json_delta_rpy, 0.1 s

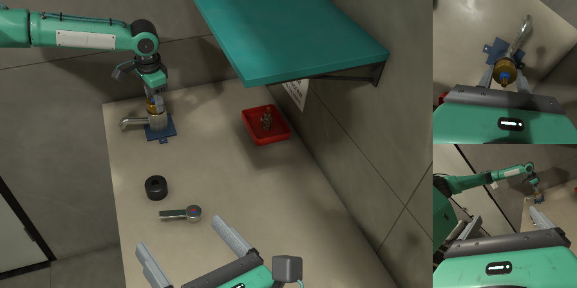R 427 -66 331, -5 100 -7, 94 2 -33, 110. L 626 488 97, 1 0 -100, 0 100 0, 48. Base. Camera 330 -305 773, 37 59 -72, 84 -55 -1

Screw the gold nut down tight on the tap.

{"left": {"position": {"x": 0.0, "y": -0.4, "z": -0.2}, "rotation": {"roll": 0.2, "pitch": -0.4, "yaw": -12.1}, "grip": 0.34}}
